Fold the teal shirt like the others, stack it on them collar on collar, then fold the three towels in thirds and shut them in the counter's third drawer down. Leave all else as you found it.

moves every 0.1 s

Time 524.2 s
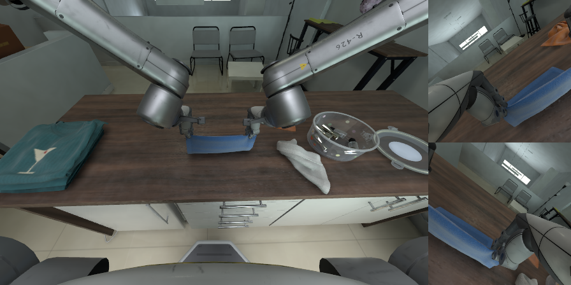C549 R535598349497600507494493600000t516535634i525550634m505550635r489551632e598488307 L476596348503600508500508400000t516463633i525450634m505449635r489448632e416484310 E500549

Rt505540480 Lt505461480
Rt505540480 Lt505460480
Rt505540480 Lt505460480
Rt505540480 Lt505461480
Rt505540480 Lt505461480
Rt505540480 Lt505461480
Rt505540480 Lt505460480
Rt505540480 Lt505460480
R499501499t505540480 L500500498t505461480
R499503499t505540480 L499504495t505461480e505502503
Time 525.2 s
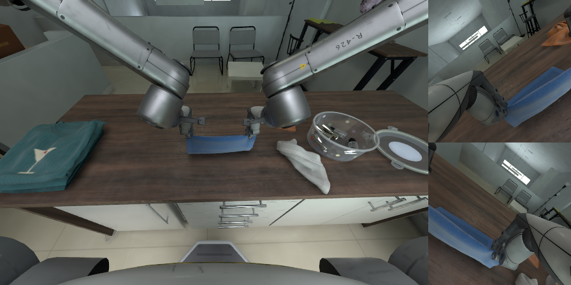C549 R534598349497600507494493600000t516535634i525550634m505550635r489551632e598488307 L477596347503600508500508400000t516463633i525450634m505449635r489448632e417484311 E500549

R499506500500499500500t505540480 L499508493501499500500t505461480
R499507500t505540480 L499510493t505460480
R498507500501498500500t505540480 L500511493500498500500t505460480
R498506500t505540480 L499510492t505461480
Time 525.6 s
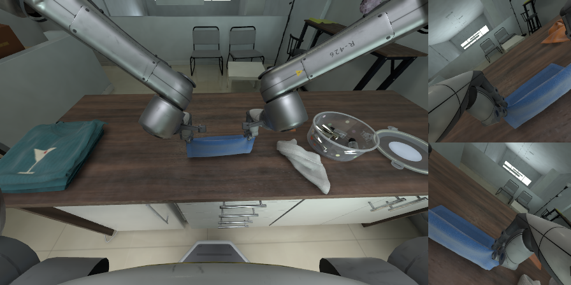C549 R534601350497600508492492599000t516535634i525550634m505550635r489551632e597491309 L476600345503600508502508400000t516463633i525450634m505449635r489448632e419486313 E500549

R498506503500499500500t505540480 L499509496t505461480
R499505511t505540480 L499507508499499500500t505461480
R499505518499500500500t505540480 L499506517t505460480
R499505521498500500500t505540480e493503506 L499505521499500500500t505460480
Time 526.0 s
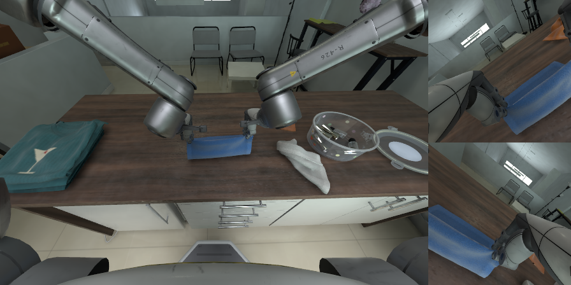C549 R533604356497600506491493599000t516535634i525550634m505550635r489551632e596493311 L476604349503600507503507400000t516463633i525450634m505449635r489448632e419489316 E500549

R499505520t505540480e492504507 L499505520499500500500t505461480
R499505516498500500500t505540480e494505507 L498505517498500500500t505461480
R499506513498500500500t505540480e494506507 L499506514498500500500t505460480
R500507513498500500500t505540480e493506507 L500507512497500499500t505460480
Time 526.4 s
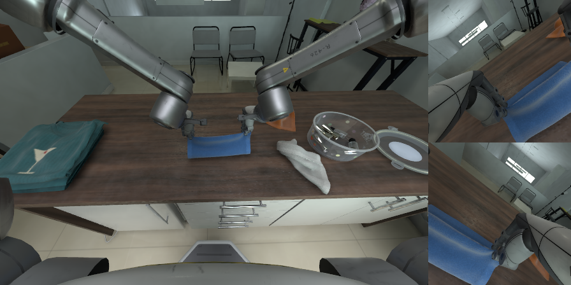C549 R533607363497600503491497600000t516535634i525550634m505550635r489551632e594494314 L476607356503600504503504400000t516463633i525450634m505449635r489448632e419492317 E500549

R500508513498500500500t505540480 L499508513t505460480
R499508513498500500500t505540480 L499508514498500500500t505461480
R499509513497500500500t505540480 L499509513497500500500t505461480
R500512514497500500500t505540480 L500512513497500500500t505460480e505510508
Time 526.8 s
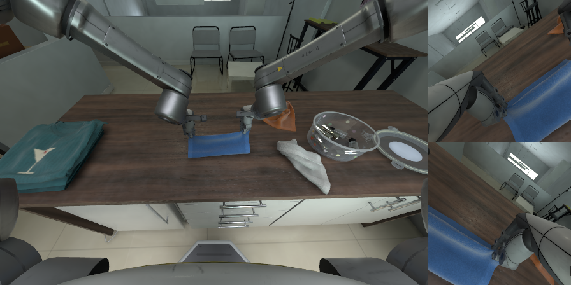C549 R533611368497600499491501600000t516535634i525550634m505550635r489551632e591497316 L476611362503600499503499400000t516463633i525450634m505449635r489448632e419495320 E500549

R499515514497500500500t505540480e499519512 L499515514497500500500t505460480e506512509
R499516514496500500500t505540480e502524513 L499516514496500500500t505460480
R500516513496500500500t505540480 L500515513496500499500t505461480
R500514509497500500500t505540480 L500514509497500499500t505461480
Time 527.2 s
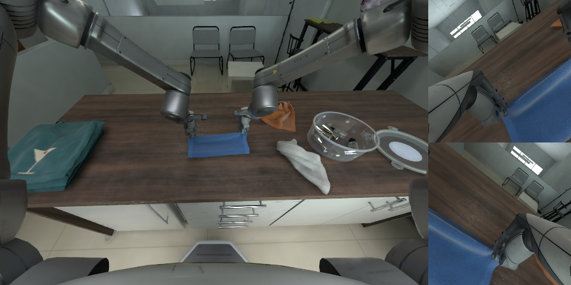C549 R533618374498600493491507599000t516535634i525550634m505550635r489551632e590504321 L475618368503600494503493400000t516463633i525450634m505449635r489448632e421500323 E500549

R500513505498500500500t505540480 L499514505498500500500t505460480
R499512504498500500500t505540480 L499513504498500500500t505460480
R500511503t505540480 L500511503498500500500t505460480
R500506501499500500500t505540480 L500505502t505460480
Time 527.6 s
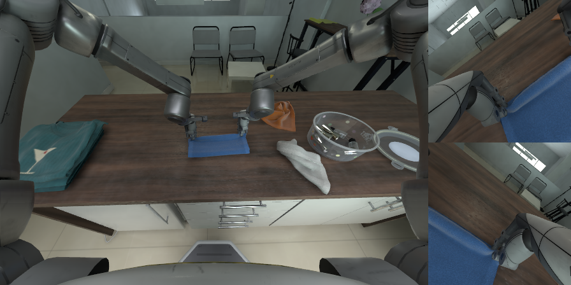C549 R533624376498599490491510599000t516535634i525550634m505550635r489551632e589509323 L475624370503599490503490401000t516463633i525450634m505449635r489448632e422505326 E500549

Rt505540480 Lt505460480
Rt505540480 Lt505460480
Rt505540480 Lt505460480
Rt505540480 Lt505460480
Rt505540482 Lt505461481
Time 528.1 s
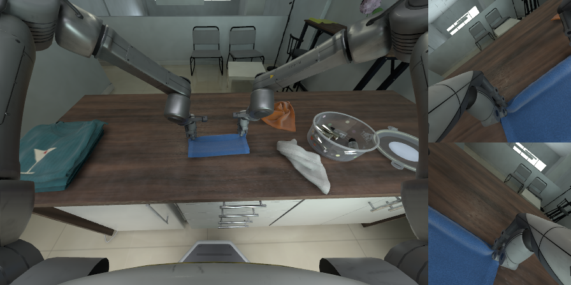C549 R533624376498599489491510599000t516535634i525550634m505550635r489551632e589509324 L475623370503600491503490400000t516463634i525450634m505449635r489448632e422505326 E500549

Rt503532486i496487493m500496496r500505500 Lt503469487i496513493m501505496r500495501
R500499499t500510496i500507500m501513500r500512500 Lt500491496i500493500m501488500r500484501
Rt498489501i502525501m501522501r500524501 Lt498512500i502476501m501478501r500472502
Rt497484501i501524501m501526501r500523500 Lt497518501i501474500m500475501r500481499
